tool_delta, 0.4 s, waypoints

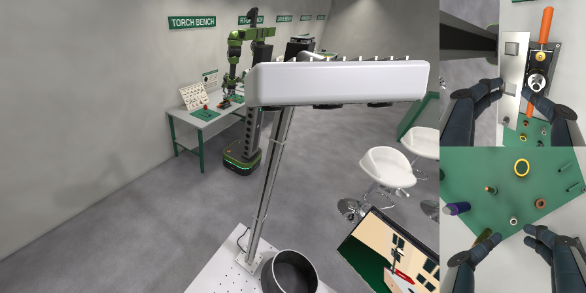R 190 982 2688, 0 100 0, 38 0 -93, 34, tips 0 -26 145, 12 26 146, -12 25 147. L 109 891 2416, 24 95 -21, -72 32 61, 28, tips 0 21 143, 12 -24 146, -12 -24 146. Base. Camera 1866, 1 59 81, 100 -1 0

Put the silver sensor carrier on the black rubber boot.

R500500500500500499501t500499500i500500500m500500500 L502533496501499498486t500485495i500515495m500514495 B500500500
